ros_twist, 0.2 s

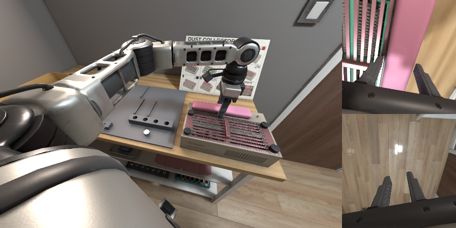R 398 -479 1092, 0 0 -100, 77 64 0, 31. L 508 107 913, 0 0 -100, 92 39 0, 62. Base. Head 37 44. Camera 105 50 1221, 57 44 -69, 61 -79 0

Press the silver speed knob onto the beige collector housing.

right_twist: {linear: {x: 0.000, y: 0.000, z: 0.000}, angular: {x: 0.00, y: 0.00, z: 0.00}}
right_gripper: {position: 0.031}
left_twist: {linear: {x: -0.002, y: 0.002, z: 0.082}, angular: {x: 0.00, y: 0.00, z: 0.00}}
left_gripper: {position: 0.062}
cmd_vel: {linear: {x: 0.000, y: 0.000}, angular: {z: 0.00}}
head: {pan: 0.00, tilt: 0.00}
